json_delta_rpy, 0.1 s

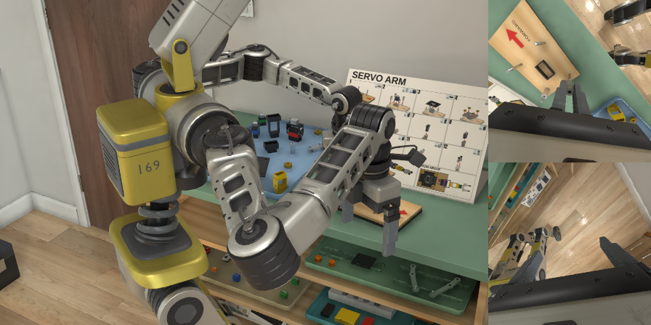R 220 -409 249, 0 0 -100, 0 -100 0, 110. L 456 2 97, 0 0 -100, -88 48 0, 13. Base. Camera -344 -1146 876, 37 81 -46, 90 -44 -6

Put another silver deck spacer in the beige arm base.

{"left": {"position": {"x": 0.1, "y": -0.1, "z": -0.8}, "grip": 0.00}}
